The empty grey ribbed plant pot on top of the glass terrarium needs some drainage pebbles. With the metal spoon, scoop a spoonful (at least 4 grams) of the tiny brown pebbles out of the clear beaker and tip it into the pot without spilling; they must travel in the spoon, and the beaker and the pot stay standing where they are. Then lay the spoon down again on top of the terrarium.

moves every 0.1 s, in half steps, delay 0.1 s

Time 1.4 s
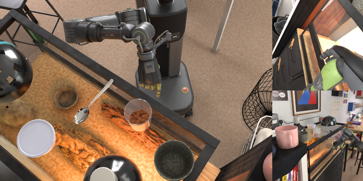C567 R496746363500600500515500401061t516498613i517600609m506550571r488546564l474544558e420724414

R503458501e500462500
R503448501e500452500
R503444501e500448500
R503452501e498452501
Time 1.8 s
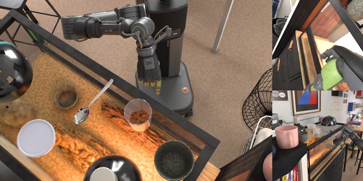C567 R496738363500600500515500401061t516498613i517600609m506550571r488546564l474544558e420718414

R503466501e498462501
hold
hold
R500500500
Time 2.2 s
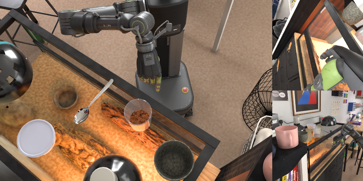C567 R496732363500600500515500401061t516498613i517600609m506550571r488546563l474544558e420710414

hold
hold
hold
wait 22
R480466501506496508500t500501500i499498501
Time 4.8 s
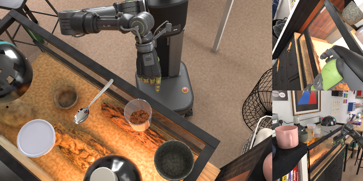C567 R495732363500600500515500401061t516498613i517600609m506550571r488546563l474544558e420711414

R455432500513492516500t500507500i499490498
R439412499517488521500t500510497i502482488
R437412495519484520500t500511493
R435416486515478517500t502512487i502491491
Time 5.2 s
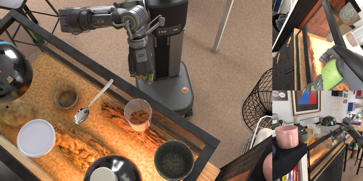C567 R486720363490599508520510403045t516506612i518584603m506550571r488546563l474544558e421708414

R434424475511472513500t502512486i501491497
R434436466505466506500t502511490i501495500
R437446462503464501500t501510495i501495500
R441458462498462496500t500506499i500499500
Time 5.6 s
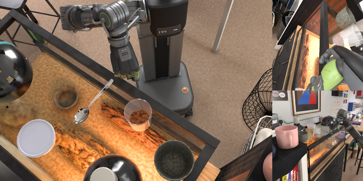C567 R473706358482598512538518409026t519521598i520576598m506550571r488546563l474544558e424704414

R446468460495462494500t500504499i501493498m500500499r500500499l500500499
R454478461492462493500t500499500i500498500m500499500r500501500
R455482460489462492500t500502500r500500501
R458486461487462493500t500503499i500498500r500500501
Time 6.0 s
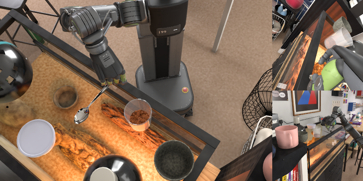C567 R463700350485599505560513421019t519525597i520571597m506550570r488546563l474544558e424705413

R460490460487464491500t501511496i502490497m500500498r500500498l500500499
R462492461487464491500t500501500i500501500m500501500r499500500l500500501
R466494463487466493500
R479496475491478496500r500500501
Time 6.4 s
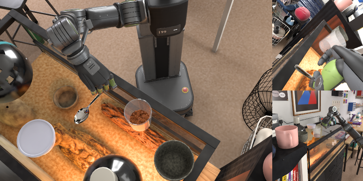C567 R455698342491599493578503437012t519531596i521568597m506550570r488546563l474544558e424706411

hold
hold
R504498503498500501500
hold
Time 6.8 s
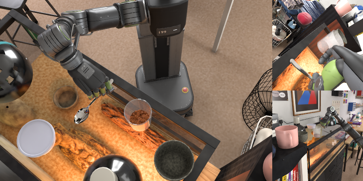C567 R453698339493599490582500443017t519528597i520573597m506550571r488546564l474544558e425706409

hold
hold
R504500504
R506504508503500501500
R505510511503502501500e492498515
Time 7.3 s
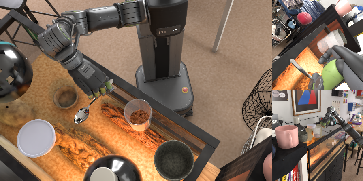C567 R453699339493599490582500443017t519528597i520573597m506550571r488546564l474544558e425706410

R504518513504502498500e487496524
R503522514505502497500e486496530
R503524514506502495500e487498527
R504522512506504495500e487500524
